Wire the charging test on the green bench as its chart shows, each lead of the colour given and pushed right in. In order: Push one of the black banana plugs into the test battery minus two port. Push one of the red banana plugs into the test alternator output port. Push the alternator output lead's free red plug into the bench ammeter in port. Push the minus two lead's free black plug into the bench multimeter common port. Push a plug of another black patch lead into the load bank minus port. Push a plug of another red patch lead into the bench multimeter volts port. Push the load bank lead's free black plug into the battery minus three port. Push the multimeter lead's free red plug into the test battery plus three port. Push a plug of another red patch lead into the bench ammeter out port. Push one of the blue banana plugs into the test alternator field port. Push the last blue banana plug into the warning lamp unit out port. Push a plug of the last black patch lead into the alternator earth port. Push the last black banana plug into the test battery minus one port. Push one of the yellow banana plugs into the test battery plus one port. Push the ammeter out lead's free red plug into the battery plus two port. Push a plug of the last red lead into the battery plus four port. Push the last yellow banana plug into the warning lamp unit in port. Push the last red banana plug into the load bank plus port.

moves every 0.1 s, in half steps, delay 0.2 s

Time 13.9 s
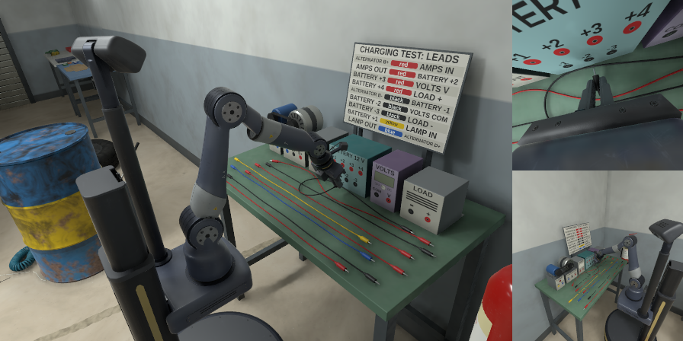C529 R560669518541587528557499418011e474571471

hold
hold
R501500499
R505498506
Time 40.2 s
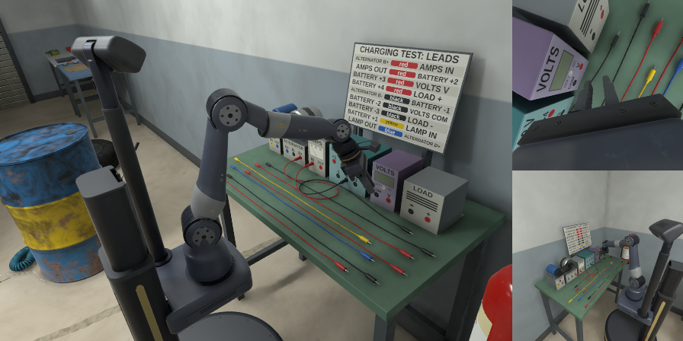C529 R580653479547587489469505405022e477571465

R561540433500530497500
R551550449501528499500
R531550472501522499500
R512540492499514499500
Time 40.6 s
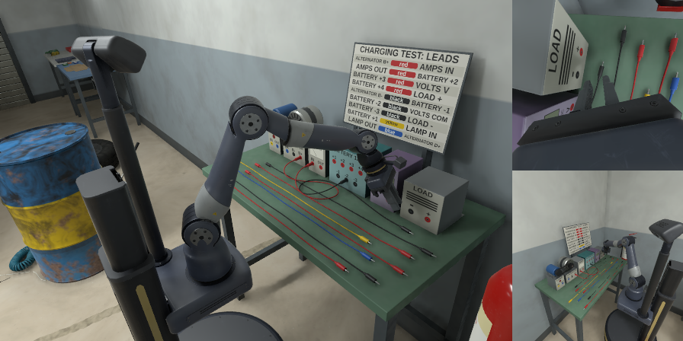C529 R594659462545587479449505414022e491578463

R503522500499508499500
hold
hold
hold
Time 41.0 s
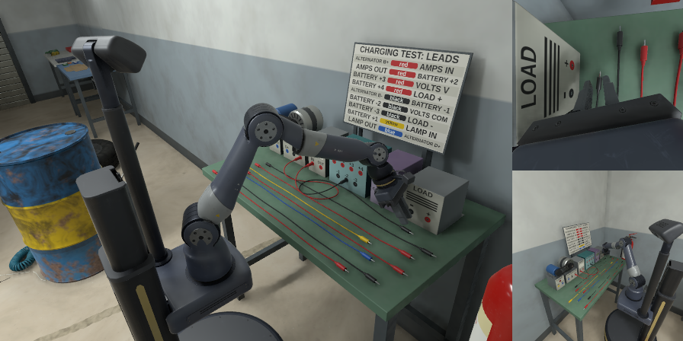C529 R599668458542587474438506421022e499583463

R497498500
hold
R497500500500502500500
R499506501500508500500
R499516501499516499500
R499526501499522499500
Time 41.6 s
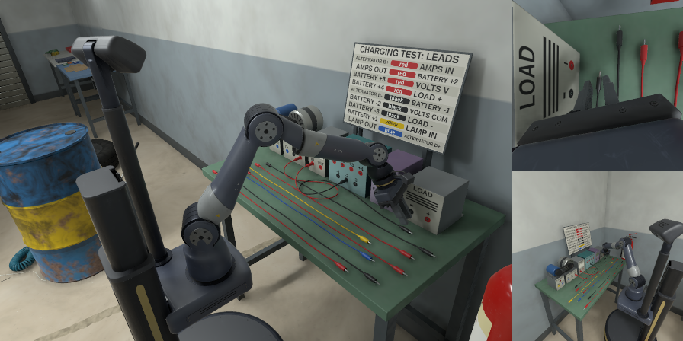C529 R599668458542587473438506422022e498583463

R499532501500520500500
R499534501500512500500
R499528501
R500514500
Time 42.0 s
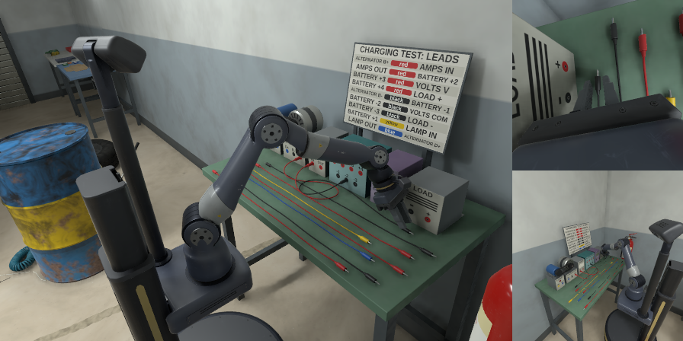C529 R599673459538586467428506431022e502586466

R499506499
hold
hold
R499500499500500500478
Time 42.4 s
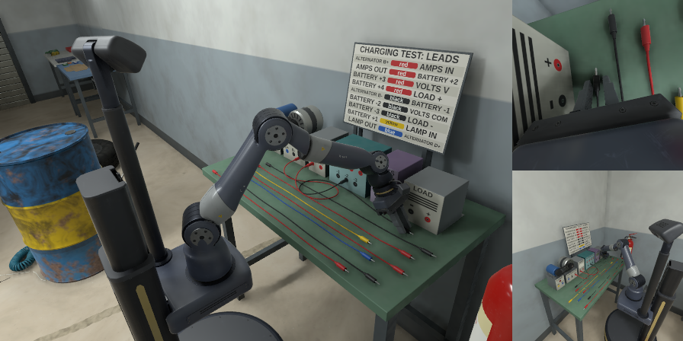C529 R599677459538586466426506433022e504587466

hold
hold
hold
R500496500
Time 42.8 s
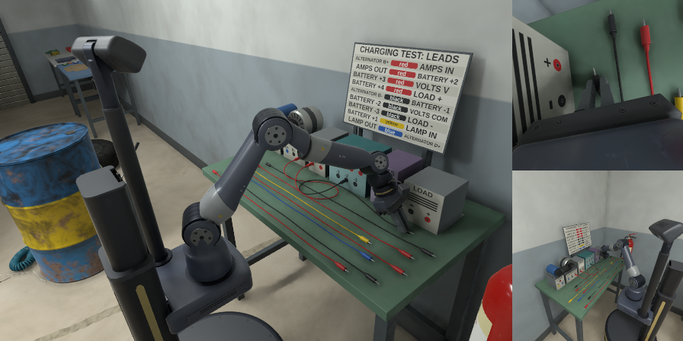C529 R599677459538586466426506432012e504587466

R497482500
R496464498501496499500
R496450498500484500500
R493446501499472501500
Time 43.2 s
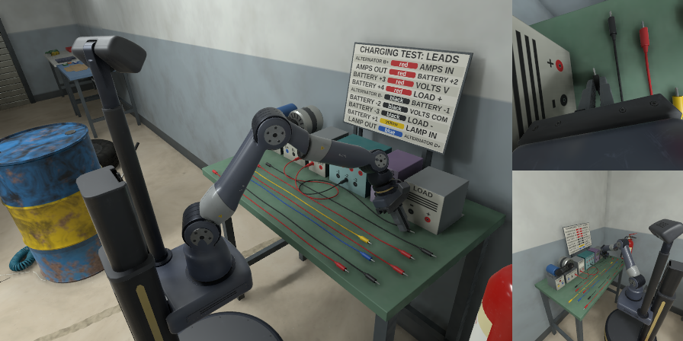C529 R599675459538586467427506432011e503587466

R485452510499466501500
R478460520499464501500
R472466525499464501500
R470468529500464500500
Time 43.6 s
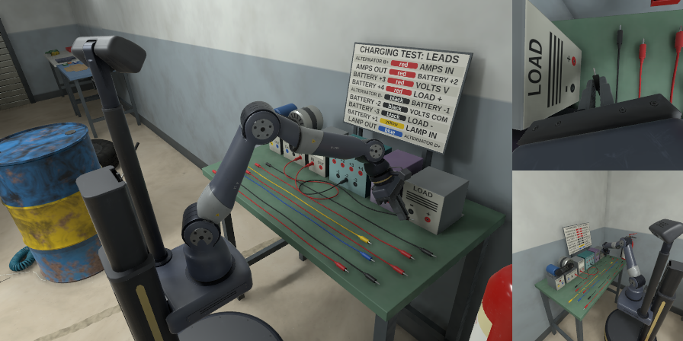C529 R597664460544586475443505418011e496581464

R470470532499462501500
R470472532499462501500
R470478532499464501500
R471486534499464501500
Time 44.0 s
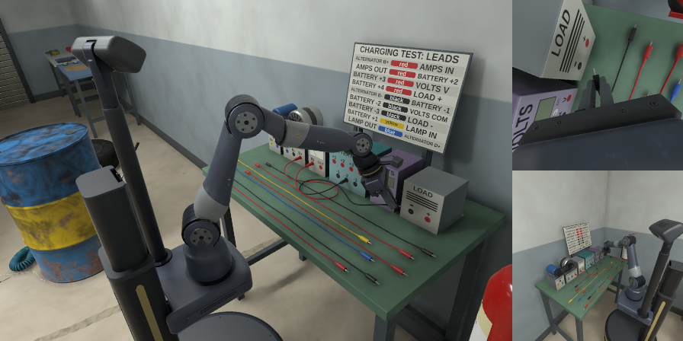C529 R590658467548586487468503405011e487575463

R471494537499462501500
R472498535500462500500
R474508537500464500500
R474514540499464499500
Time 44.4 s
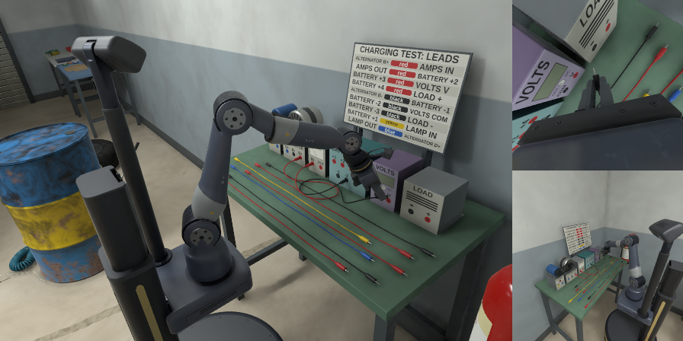C529 R584655475550587500496502400011e479572462

R474520540497462500500
R475522538499462501500
R481524536500464500500
R488526532499466499500
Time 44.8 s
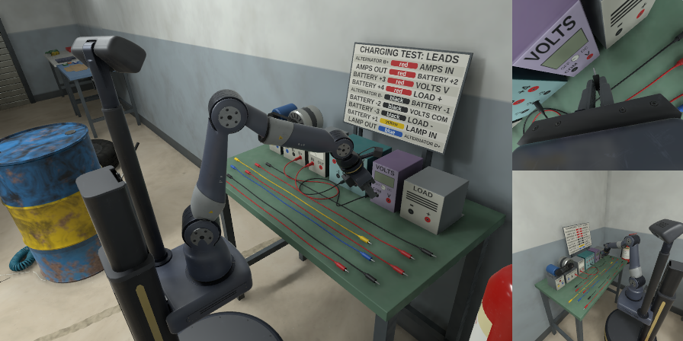C529 R578659483548587512524500403011e476571462

R499530525499468499500
R509530519500470500500
R511524512500476500500
R508518506500482500500
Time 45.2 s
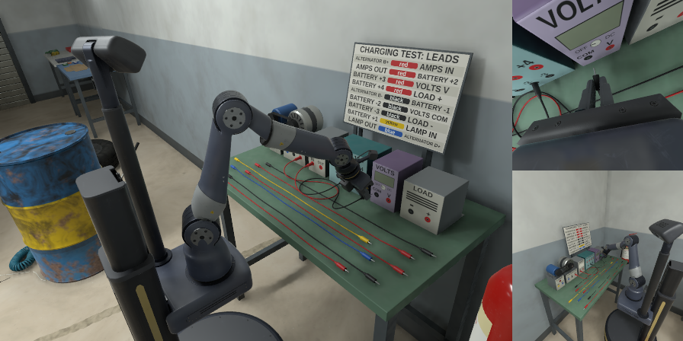C529 R577665490544587524548500412011e479572463

R504510502
hold
R500498500499500499500
hold
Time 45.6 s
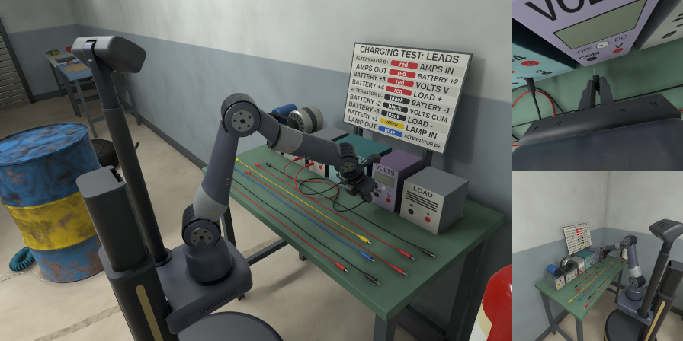C529 R579669492541587528557500418011e484574463

hold
R507498505
R515498511
R519500512
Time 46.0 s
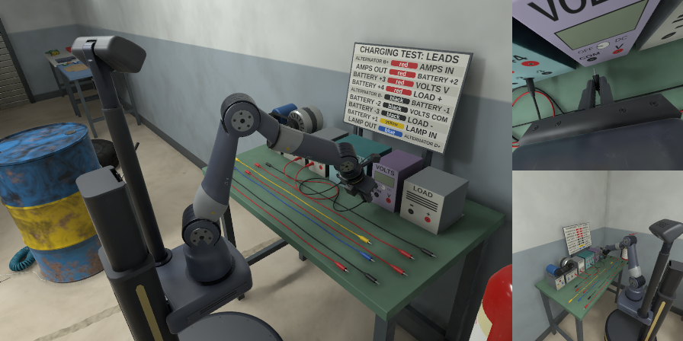C529 R579669492542587528557499418011e484574463

R518500511
R516498509
R516498512500500500500
R518496514
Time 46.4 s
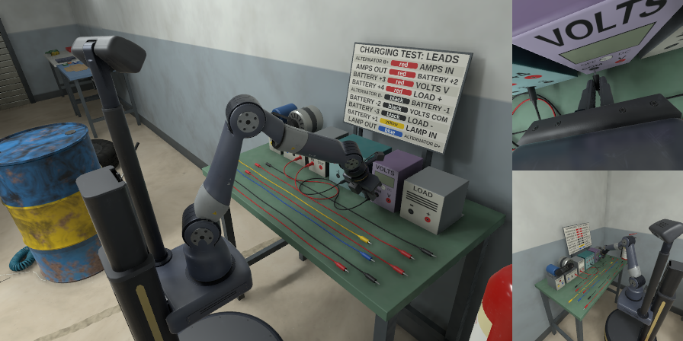C529 R583669494541587528557499418011e487576464

R518498514
R516498512
hold
hold
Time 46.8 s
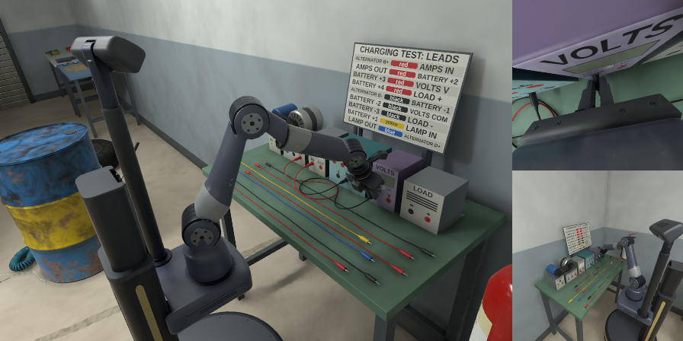C529 R585669496540588527557499418011e490577465

R503498503501500499500
R500498500500500500510
R497498500500500500508
hold
hold
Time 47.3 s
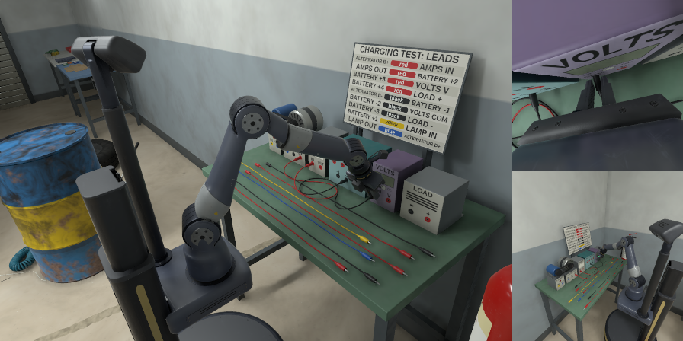C529 R585669496540588527557499418015e490577465

R499496499
R492484494
R487470488500502500500
R480454480500512500500
R479444473500524500500
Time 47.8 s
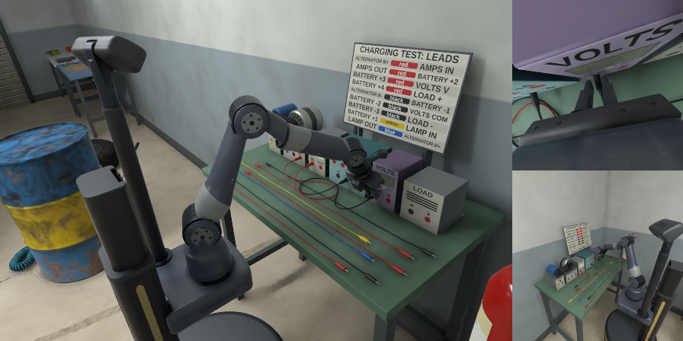C529 R584668496540588527557499418019e489577465

R492448458500530500500
R510460445500534500500
R521470439500536500500
R522478435500536500500
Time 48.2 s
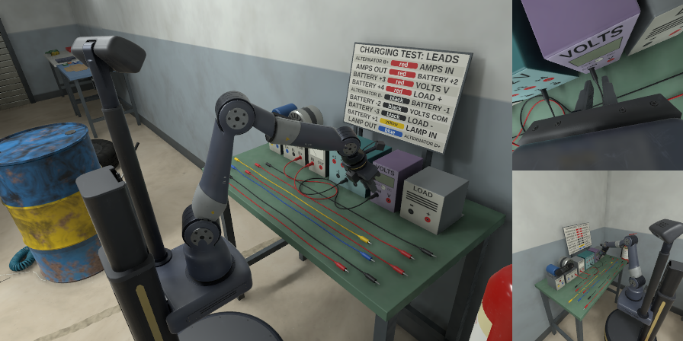C529 R581657489544588520544499410019e480572463

R525484435500536500500
R526490434500536500500
R526496434499536499500
R528500432499536499500
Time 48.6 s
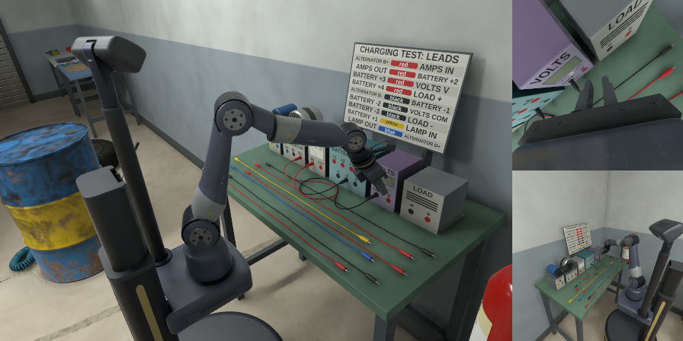C529 R586652475547588508518499402019e480572461

R528498432499536499500
R528500432500536500500
R528500435500536500500
R528504432499536499500
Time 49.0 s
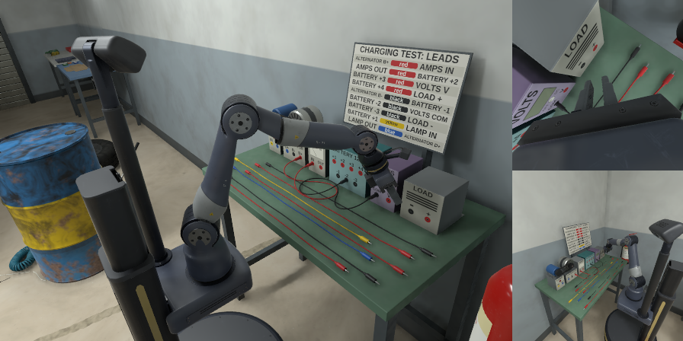C529 R592651463548587496494499400019e485574459

R526512436499536499500
R528518438499536499500
R526528442499536499500
R521536449499534499500
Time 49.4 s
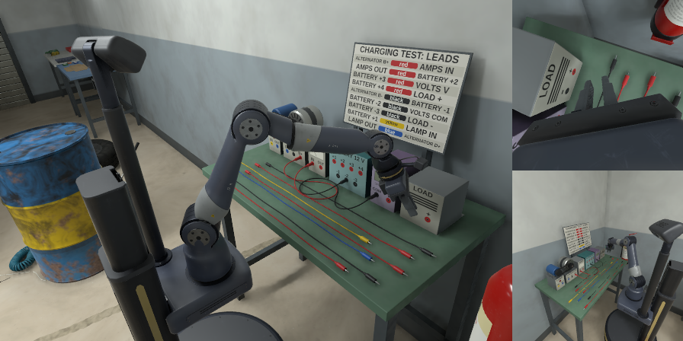C529 R598652448546587483467499406019e492578457

R515544463499534499500
R508548476499532499500
R503542489500524500500
R500528497500516500500
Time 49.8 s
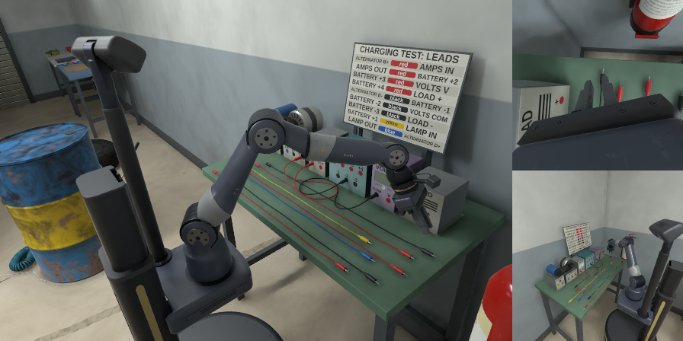C529 R604659436540587471443499418019e501585455

R497514500
R497504500
hold
hold
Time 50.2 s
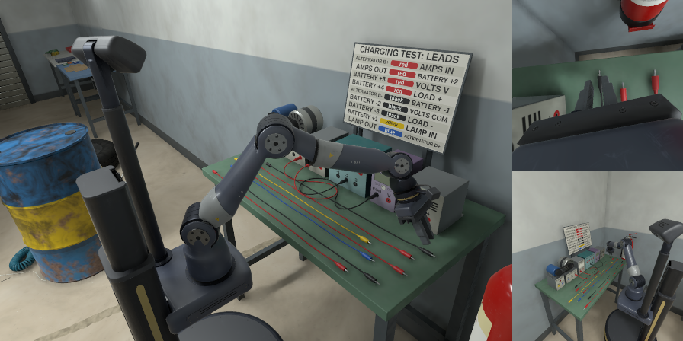C529 R605667434535587465430499428019e505588456

hold
hold
R499498501
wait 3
R497504500500508500500
R497512500500514500500
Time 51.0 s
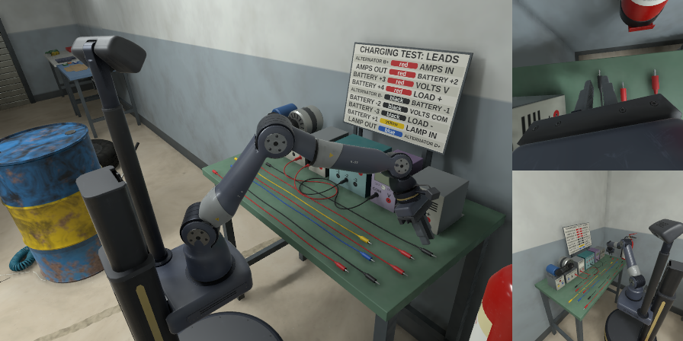C529 R605667434535587465430499428019e505588456

R499524499499520499500
R499532499499524499500
R500536500500518500500
R500532500501508499500
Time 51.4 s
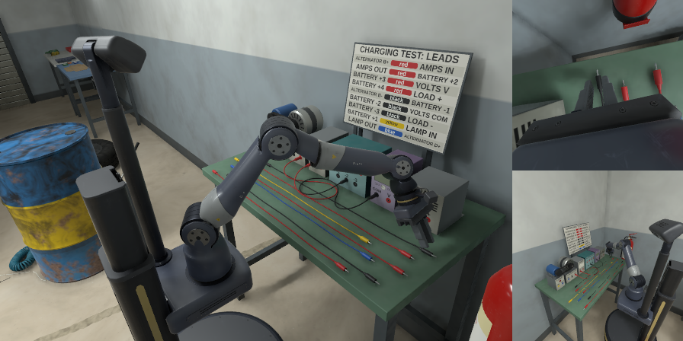C529 R605671434531587460422499437019e508590456

R497522500
R496510498
hold
R499502499499500501481
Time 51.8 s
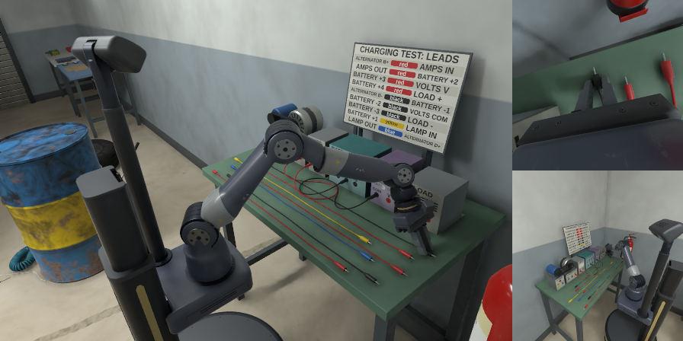C529 R605677434529587459418500442019e511593457

hold
R499502499500500500500
hold
R497492497
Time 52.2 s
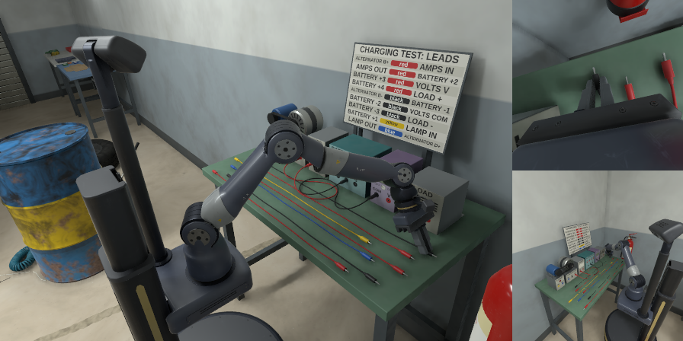C529 R605677434529586459419499442011e511594457

R496476498
R497458500500492500500
R499450501500478500500
R498452504500468500500
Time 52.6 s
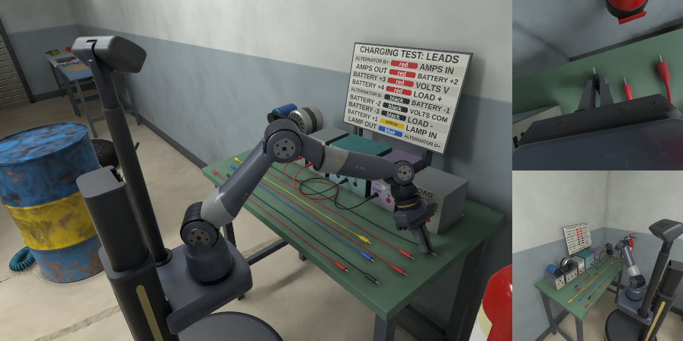C529 R605674434529586459419499441011e510593457

R494458511500464500500
R489464518500464500500
R486466523500464500500
R483468526500462500500
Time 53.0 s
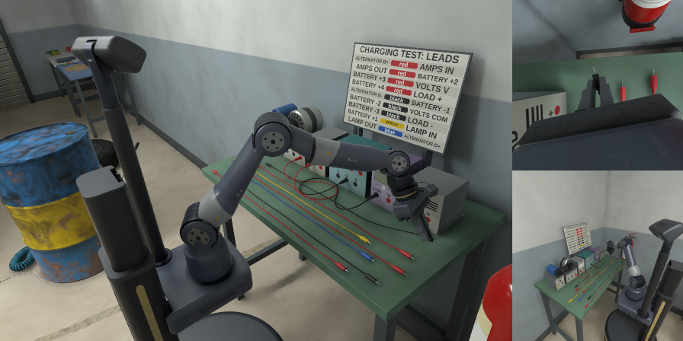C529 R604665436538587467435499424011e504587456

R483470529500462500500
R483472529503464500500
R486478529501464501500
R486484529500462500500
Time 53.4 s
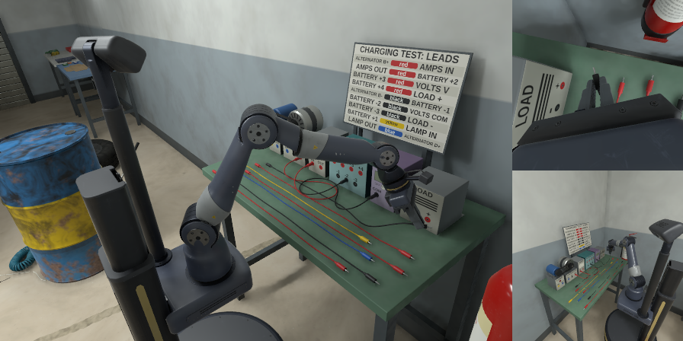C529 R600658442545586478459499409011e496580456

R487490530500464500500
R487496530500464500500
R487504533500464500500
R488510535500464500500
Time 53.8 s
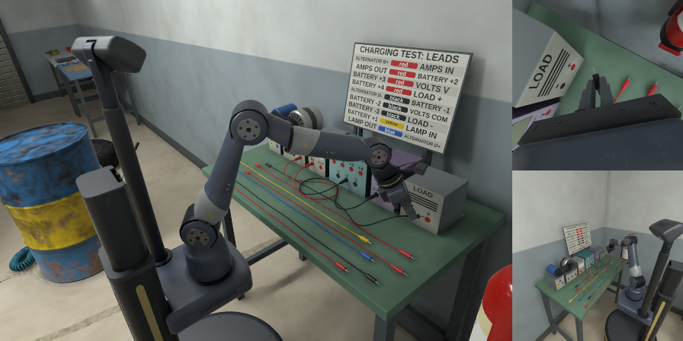C529 R598655449549587492486499401011e490577455

R491516535500462500500
R490522533500462500500
R490524533500464500500
R495524531501464499500
